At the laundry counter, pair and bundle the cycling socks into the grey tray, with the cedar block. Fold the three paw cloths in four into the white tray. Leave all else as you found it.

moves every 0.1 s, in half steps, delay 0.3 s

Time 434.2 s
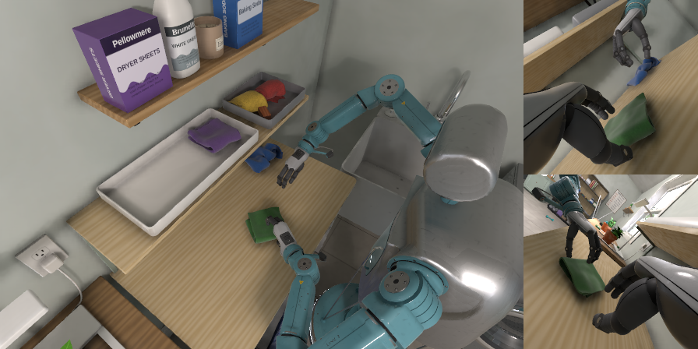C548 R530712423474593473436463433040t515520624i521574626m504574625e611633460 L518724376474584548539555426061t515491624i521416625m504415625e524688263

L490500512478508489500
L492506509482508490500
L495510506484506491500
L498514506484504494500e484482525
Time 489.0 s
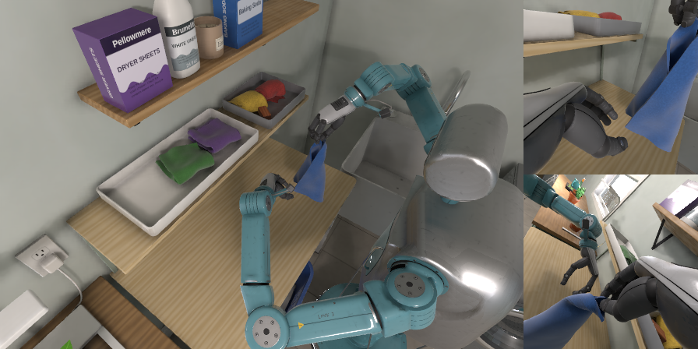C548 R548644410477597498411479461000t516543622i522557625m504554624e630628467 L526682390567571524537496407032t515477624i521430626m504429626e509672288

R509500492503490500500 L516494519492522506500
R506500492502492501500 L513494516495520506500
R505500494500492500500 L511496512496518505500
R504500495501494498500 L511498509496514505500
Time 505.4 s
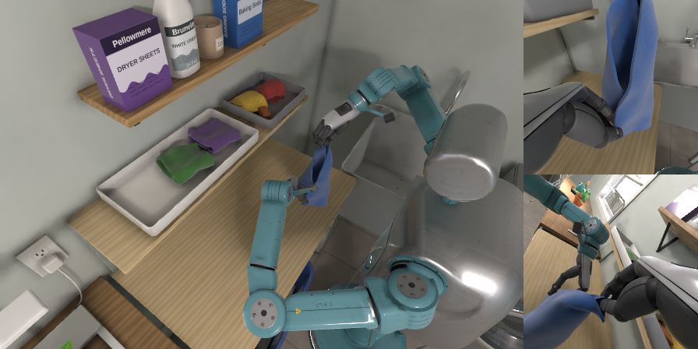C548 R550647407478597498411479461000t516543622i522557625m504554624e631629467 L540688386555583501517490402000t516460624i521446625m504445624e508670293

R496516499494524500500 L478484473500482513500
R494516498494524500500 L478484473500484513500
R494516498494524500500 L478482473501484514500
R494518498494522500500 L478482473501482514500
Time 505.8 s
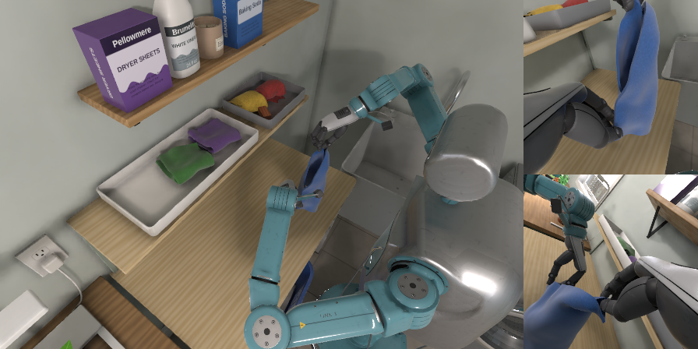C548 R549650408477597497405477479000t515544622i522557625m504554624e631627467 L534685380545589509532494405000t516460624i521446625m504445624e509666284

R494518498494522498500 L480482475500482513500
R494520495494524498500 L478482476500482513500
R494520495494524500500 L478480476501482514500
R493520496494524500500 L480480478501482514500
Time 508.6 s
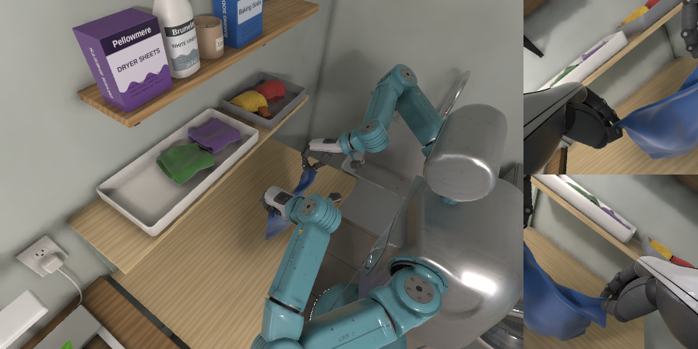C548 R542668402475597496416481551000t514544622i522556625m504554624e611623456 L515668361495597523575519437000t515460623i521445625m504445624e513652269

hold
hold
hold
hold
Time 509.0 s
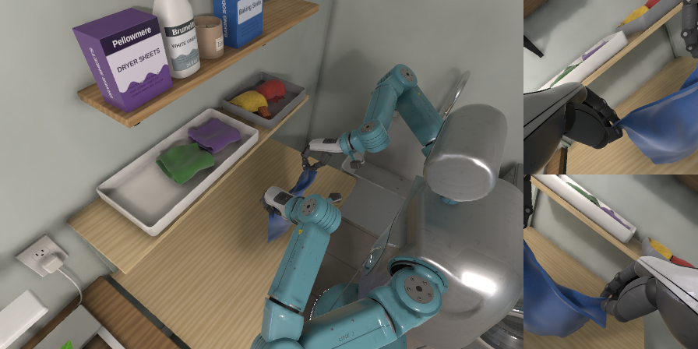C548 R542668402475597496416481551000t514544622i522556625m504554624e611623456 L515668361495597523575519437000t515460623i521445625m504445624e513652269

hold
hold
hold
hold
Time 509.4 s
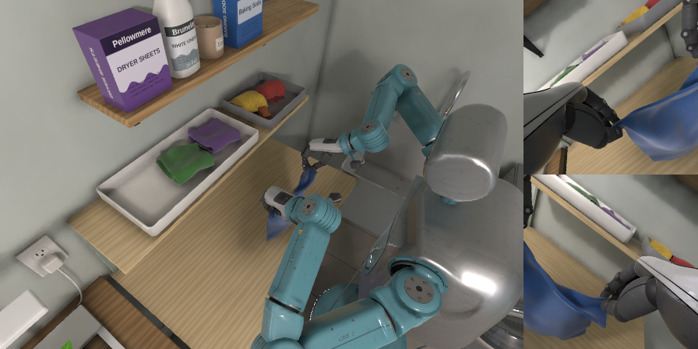C548 R542668402475597496416481551000t514544622i522556625m504554624e611623456 L515668361495597523575519437000t515460623i521445625m504445624e513652269

hold
hold
hold
hold
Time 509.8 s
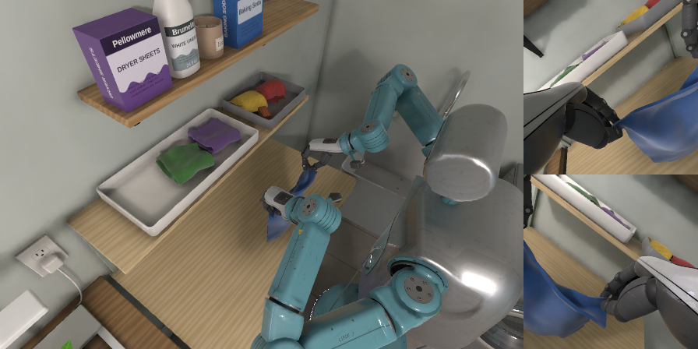C548 R542668402475597496416481551000t514544622i522556625m504554624e611623456 L515668361495597523575519437000t515460623i521445625m504445624e513652269

hold
hold
hold
hold
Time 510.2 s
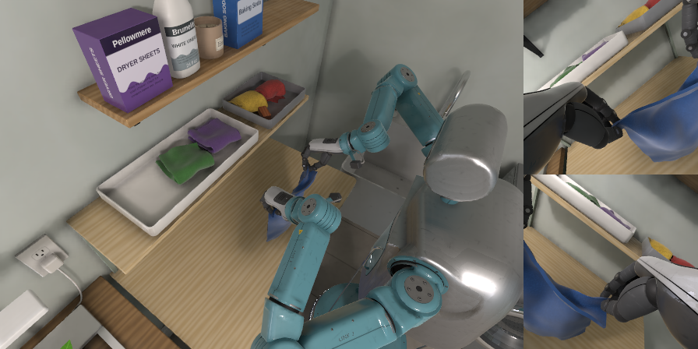C548 R542668402475597496416481551000t514544622i522556625m504554624e611623456 L515668361495597523575519437000t515460623i521445625m504445624e513652269

hold
hold
R502502501 L500500500499500502500
R502506501 L500502500497500503500
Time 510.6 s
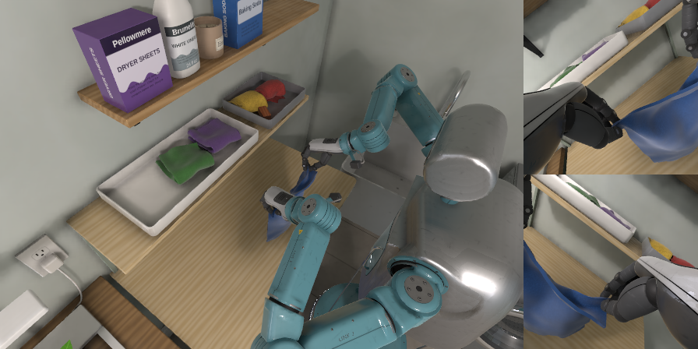C548 R542668402475597496416481551000t514544622i522556625m504554624e611623456 L515668361495597523575519437000t515460623i521445625m504445624e513652269

R500510503498500499500 L500504500496500502500
R500512503 L500504500495500503500
R500514503 L498506499493500505500
R502516504 L498506499492500506500
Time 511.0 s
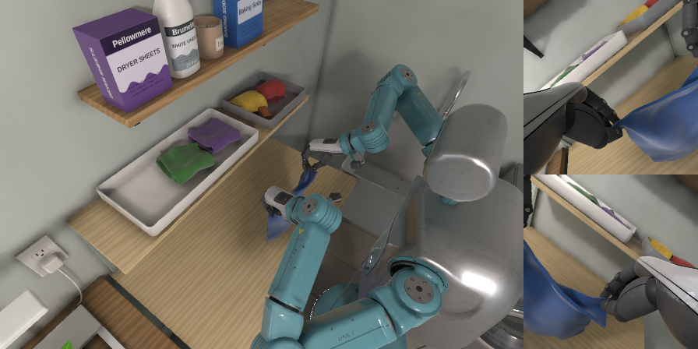C548 R543668402475597496416481551000t514544622i522556625m504554624e611623456 L515668361494597523575519436000t515460623i521445625m504445624e513652269

R502516504 L498506499492500506500
R502518504 L498506499490500505500
R502518501501500498500 L498508499489500507500
R502516501 L498508499492500506500
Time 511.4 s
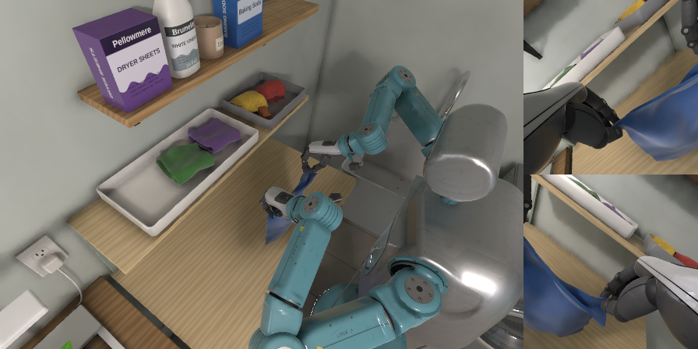C548 R543672403476597495416482551000t514544622i522556625m504554624e611625457 L514669360491598518574518435000t515460623i521445625m504445624e512652271

R500514503 L501506498493500505500
R502512504 L500504497493500505500
R500510503 L500504500495500503500
R502508501 L500502500496498502500
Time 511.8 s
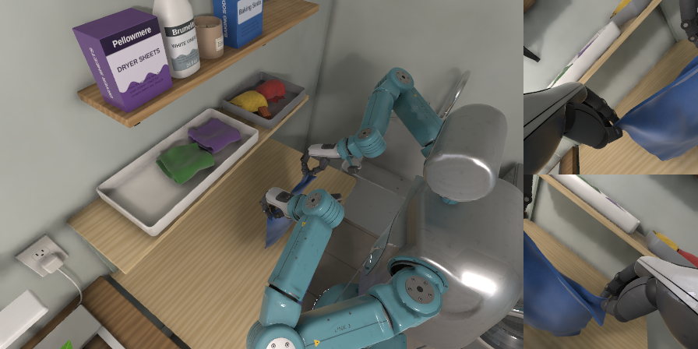C548 R543675404476597496416482551000t514544622i522556625m504554624e611627457 L514671360487598511573517434000t515460623i521445625m504445624e511651274

L498502499
L500500500499500502500
L500500500
hold
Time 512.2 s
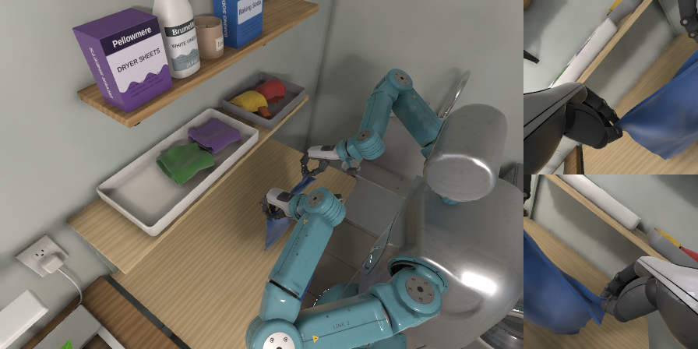C548 R543677404476597495416482551000t514544622i522556625m504554624e611628458 L514672360484598507573517434000t516460623i521445625m504445624e510651276

hold
hold
hold
hold
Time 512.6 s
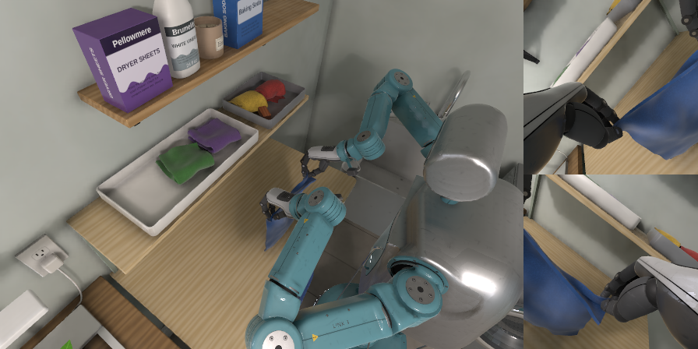C548 R543678404476597496416482551000t514544622i522556625m504554624e611628458 L513672360483598507573517434000t516460623i521445625m504445624e510651276

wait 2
R499502502
R499504502 L500504500
R499508502 L499508502
R497516500 L496516502
R496522502 L496520502
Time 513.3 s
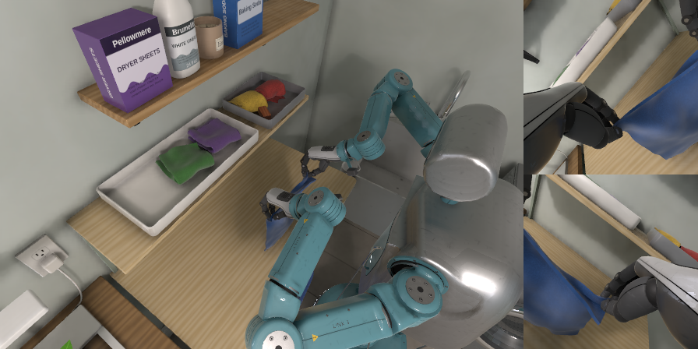C548 R543678404476597496416482551000t514544622i522556625m504554624e611628458 L513672359484598507573517434000t516460623i521445625m504445624e510651276

R493526505 L493524505
R491526508 L489526507
R485524511 L484524510501500498500
R481520513 L480518512
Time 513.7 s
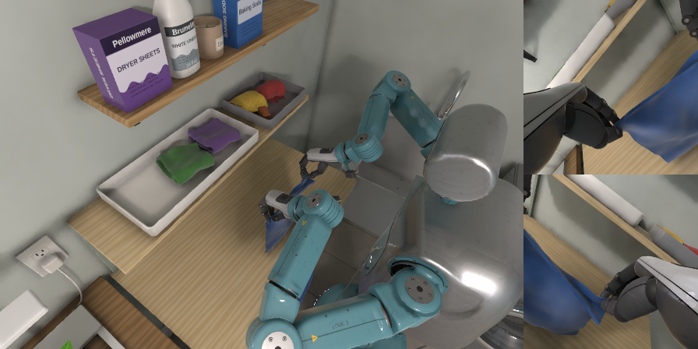C548 R543681405476597496416482551000t514544622i522556625m504554624e610630458 L513675360484598507573517434000t516460623i521445625m504445624e510652276

R477516515 L477516515
R474514518 L476514516
R474512518 L474514518e499500504
R474512518 L474512518e498504506
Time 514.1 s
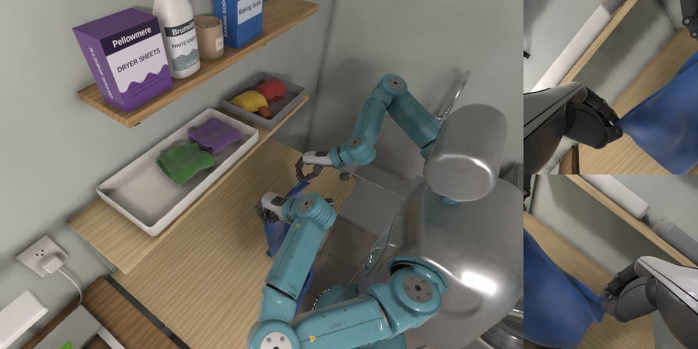C548 R540686407476597496416482551000t514544622i522556625m504554624e609634459 L510680362484599507573516434000t516460623i521445625m504445624e510656275

R476516516 L476514516e498508506
R477518515 L476518516
R478516513499500502500 L477518515
R481520513 L477520515
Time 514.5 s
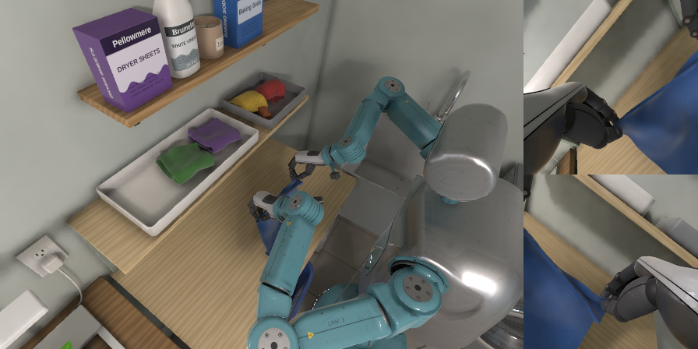C548 R534689410476597496416482551000t514544622i522556625m504554624e609636459 L504683366484599507573516434000t516460623i521445625m504445624e510657277

R480520514 L479520516
R480520514 L479520516
R478520513 L478520513
R478520513 L478520513
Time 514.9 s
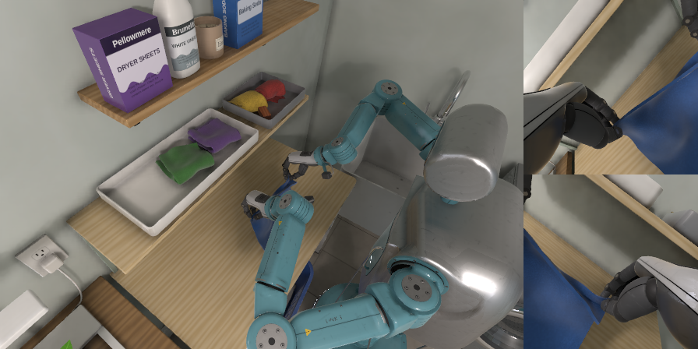C548 R530693413476597495416482551000t514544622i522556625m504554624e608639460 L499687369484599507573516434000t516460623i521445625m504445624e509659279

R481520513 L477522515
R481522513 L479524516
R481522513 L480522514
R481522513 L480522512
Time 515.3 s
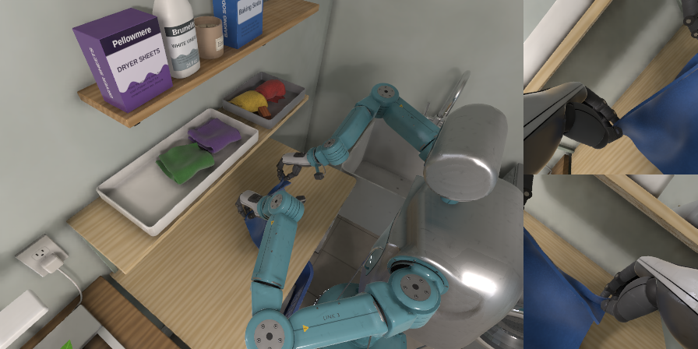C548 R525697416476597495416482551000t514544622i522556625m504554624e606642460 L494691372484599507573516434000t516460623i521445625m504445624e509661281

R481524513 L478524513
R481524513 L480524514
R482524511 L480524514
R482522511 L481524513
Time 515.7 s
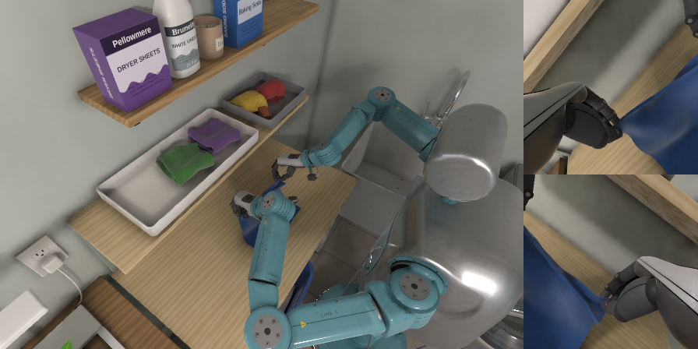C548 R521702419476597495416482551000t514544622i522556625m504554624e605646459 L490696375484599507573516434000t516460623i521445625m504445624e509664283

R482522511 L481522513
R484522513 L480522514
R485520511 L481520513
R487518510 L484518510
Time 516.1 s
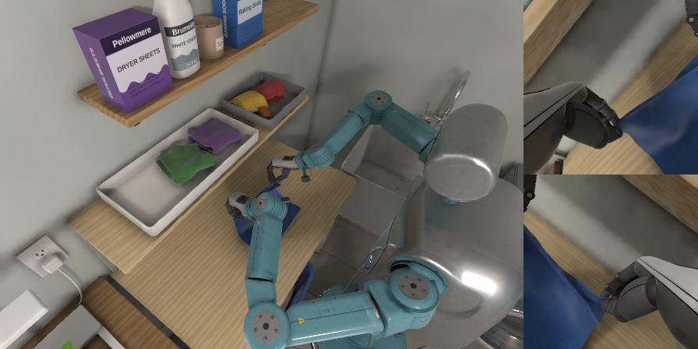C548 R517707422476597495416482551000t514544622i522556625m504554624e604649459 L485702378484599507573516434000t516460623i521445625m504445624e509666285

R490514505 L489512507e499498504
R493508505 L495508503
hold
L499502502
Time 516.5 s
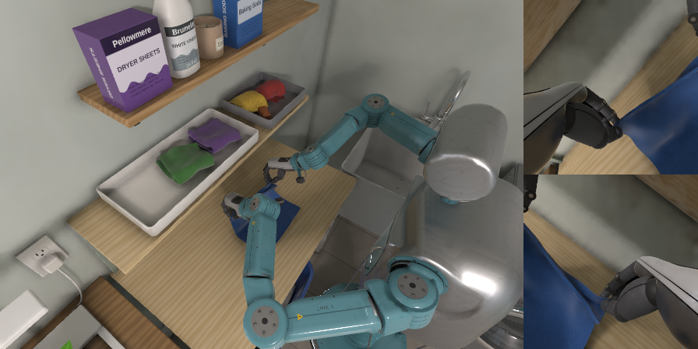C548 R514712424476597495416482551000t514544622i522556625m504554624e602652458 L481706381484599507573516434000t516460623i521445625m504445624e509669288

hold
L500500500
hold
L501500498
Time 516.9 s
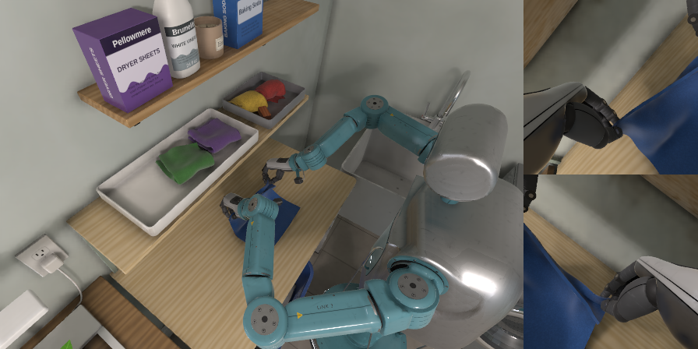C548 R513713425476597495416482551000t514544622i522556625m504554624e602653458 L481707382484598507573517434000t516460623i521445625m504445624e509668288

R501502498 L505502497502500501500
R505504497 L511506493502500504500
R510506495501500498500e498494499 L515508489502500504500
R510508495 L520512486502500504500
R511510493501502498500 L524514484503500505500
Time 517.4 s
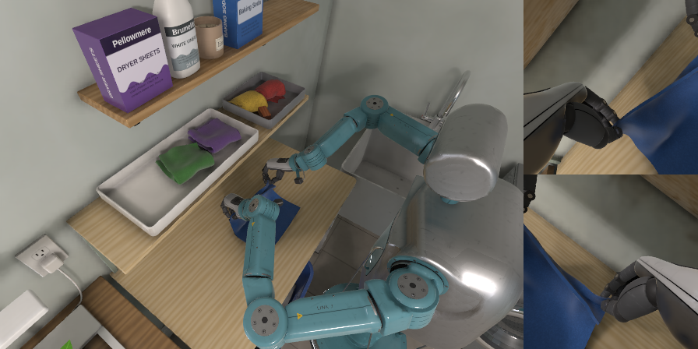C548 R513713425476597495416482551000t514544622i522556625m504554624e602653458 L481707381483598508573518434000t516460623i521445625m504445624e509668288

R514512493 L526516482505500507500
R515512492 L526514482505500507500
R515512492501502498500 L526516482503500505500
R515514492 L527516484505502507500
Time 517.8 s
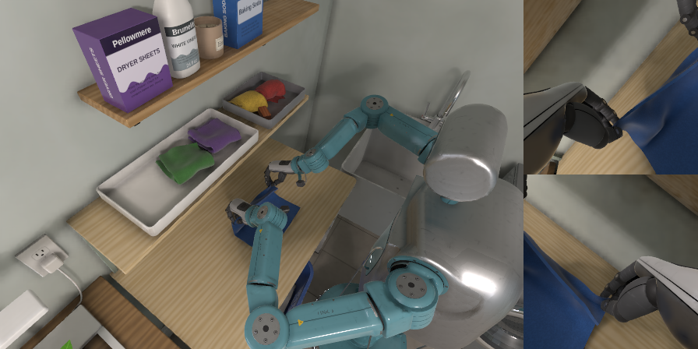C548 R515715423477597496416482552000t514544622i522556625m504554624e602652458 L486710378480597510572522434000t516460623i521445625m504445624e510670284

R515514492 L526518482505502507500
R515514492501500498500 L526518482505500507500
R516514490501502498500 L526520482506500508500
R516514490501502498500 L527520484506500508500
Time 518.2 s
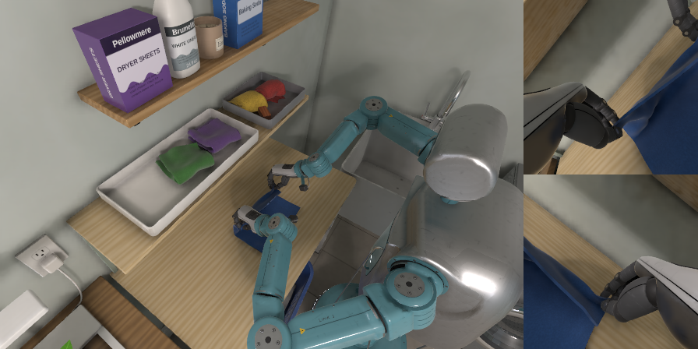C548 R518718422477597497417482553000t514544622i522556625m504554624e602654458 L491713374475596514570528435000t516460623i521445625m504445624e512673279

R516514490504502498500 L526520482506500508500
R516514490 L524520484506500508500e510510482
R519514490501500498500 L524520484506500508500
R519514490501500498500 L524520484506500508500
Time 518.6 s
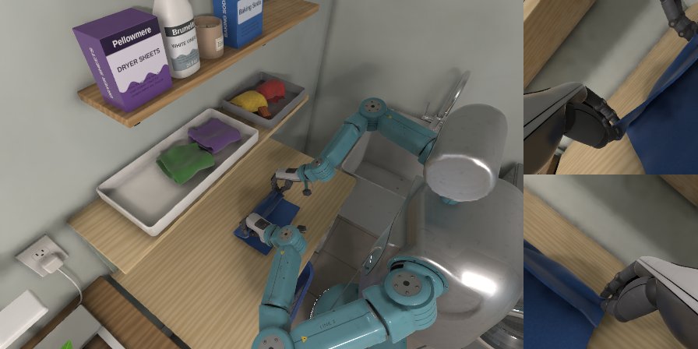C548 R522721420478598498417482553000t514544622i522556625m504554624e602655458 L497717371469593518569535436000t516459623i522445625m504446624e514677274

R519514490 L524522484508500506500
R518514489501500498500 L523524483508500506500
R518512489 L521522484505500507500
R516512490501500498500 L519520487505500507500
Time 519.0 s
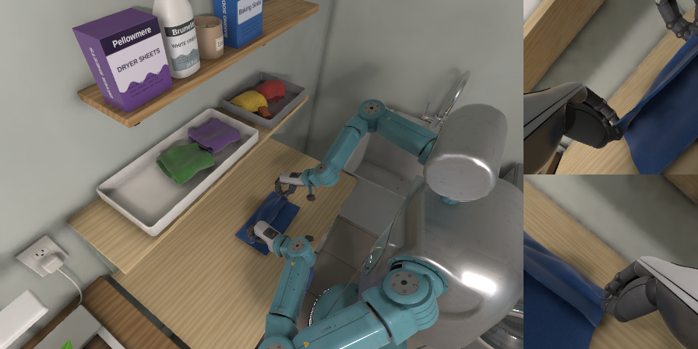C548 R526724417479598500417482553000t514544622i522556625m504554624e602657457 L502722367463590523566542438000t516459623i522444625m504446624e517680271

R514510493 L515514489505500504500
R510506495 L509510492503500503500
R505504497 L505506497
hold
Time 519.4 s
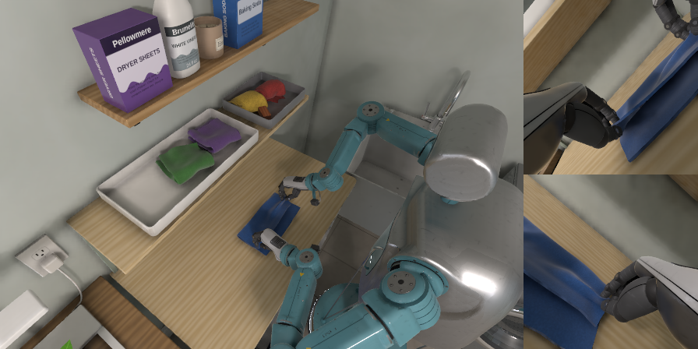C548 R530726415480598501417483553000t514544622i522556625m504554624e602659457 L506726365459587527564548440000t516459623i522444625m504446624e520684267

hold
hold
R500502500500500494500 L504500498502500501500
R503504500499500489500 L510502498
R506506500496500486500 L511502496
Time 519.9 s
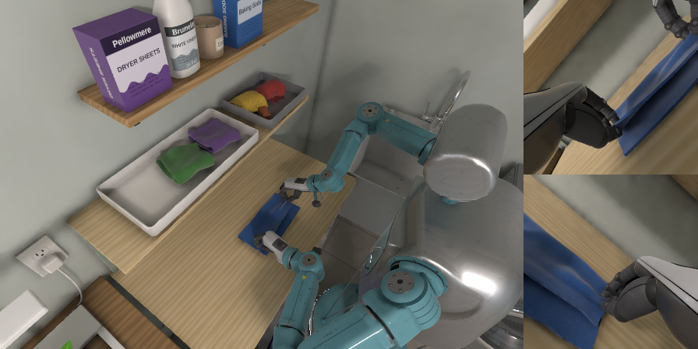C548 R531727415480598501417483553000t514544622i522556625m504554624e602659457 L507727364459587527564549441000t516459623i522444625m504446624e521685266

R507506498496500486500i498488495 L510502495
R507504498t502508497i498491497m500499500 L505498497t501490496i499509496m500501499
R505500497500500497500t501498501i499498499m500502501 L504492498t500500499i499502499m500498501
R505500497t501489502i499505500m500508501 L506490500t499511501i499492500m500490502
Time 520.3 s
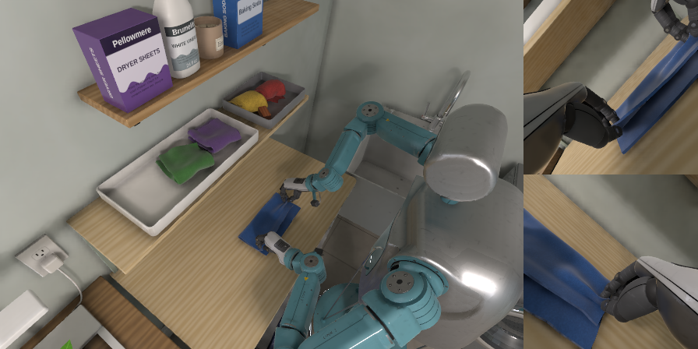C548 R531728415487599499416489553000t514544622i522556625m504554624e601658457 L508727363458586528563550441000t516459623i522444625m504446624e521685266

R507500495t501491502i499503500m500505501 L507492498t499507502i500496501m500494502
R507500495t501486501i499508500m500509500 L508492496t500512502i500491501m500491501
R507500495t500495500i500503500m500502500 L510492495t500505501i500497500m500497500
R507498495t500493500i500507500m500506500 L510494495t500508500i500493500m500493500
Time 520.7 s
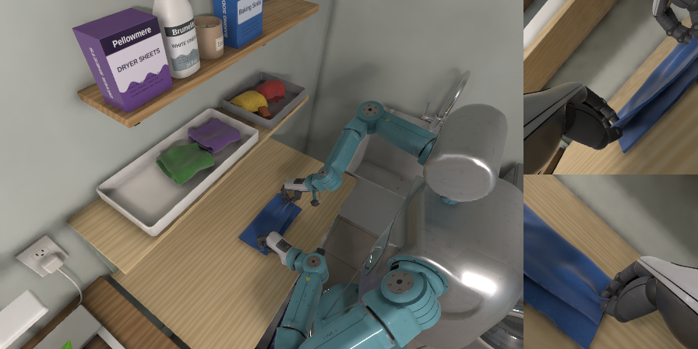C548 R533728414490600499416493553002t514540623i521557625m504557625e601658457 L510726363458586528563550441003t515461623i521443625m504443625e521685266

R505496497t500495500i500506500m500505500 L510494495t500500499i500500499m501500500
R504490498t500495500m500505500 L508494496t500505500i500495500m500495500
R503488500 L508494496t500509500i500491500m500491500
R500492500 Lt500512500i500488500m500488500
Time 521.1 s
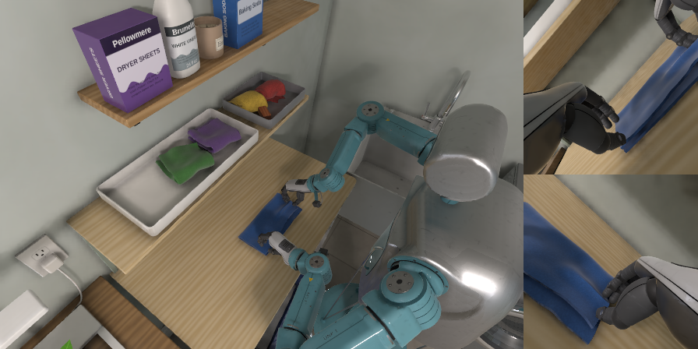C548 R534728413490600499416493553019t515530624i521564625m504564625e601658457 L512724362458586528563550441021t515471625i521435626m504435625e521685265

Li500492500m500492500
hold
hold
R495502493500498497500 L499498502498502499500
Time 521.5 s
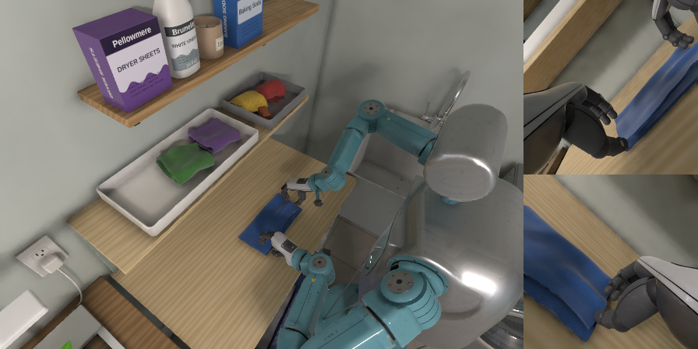C548 R535726413490600499416493553029t515525624i521569625m504569625e601657457 L513723361458586528563550441039t515480625i521426625m504426626e522685265

R488504487500498494500 L497496500498506499500
R482506484504500493500 L491492498496510499500
R482510484505500491500 L488488498494512498500
R485512487505500494500 L486484498494516495500
